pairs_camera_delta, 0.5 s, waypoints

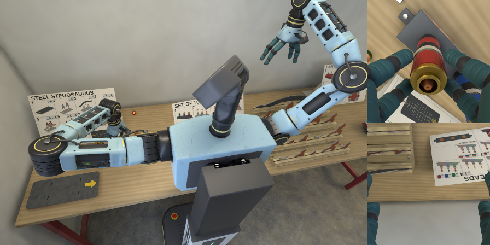R 399 -268 802, -5 68 73, -98 12 -17, 112, tips 19 -66 131, 19 66 131, -19 66 131, -19 -66 131. L -320 88 963, -5 68 73, -54 60 -59, 30, tips 19 23 131, 19 -24 131, -19 -23 131, -19 24 131. Base. Camera 922, 5 -68 -74

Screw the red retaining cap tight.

R: position x=+0 y=+0 z=+0 | L: rotation rx=-0.1 ry=+0.7 rz=+0.7 grip=-13 thumb thumb_x=+0 thumb_y=-6 thumb_z=+0 index index_x=+0 index_y=+6 index_z=+0 middle middle_x=+0 middle_y=+8 middle_z=+0 ring ring_x=+0 ring_y=-7 ring_z=+0 | base forward=+0 left=+0 turn_left=+0.0
